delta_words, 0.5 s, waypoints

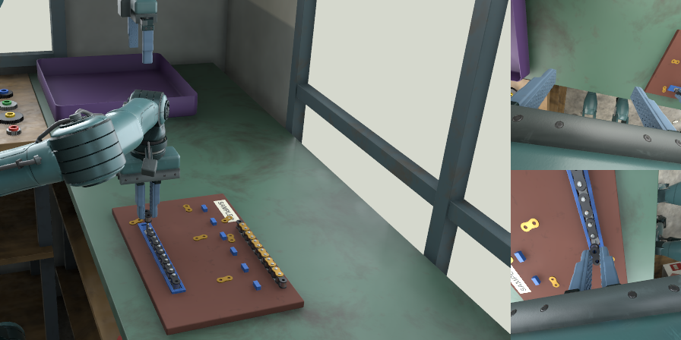R -161 669 1168, -1 100 0, -92 -1 -39, 13. L -224 460 1514, 0 100 0, 39 0 -92, 110. Base. Camera 727, 3 44 90, 100 -7 0

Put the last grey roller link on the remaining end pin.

R left 1 down 4 tipaway 0 close 13 L right 0 B500500500
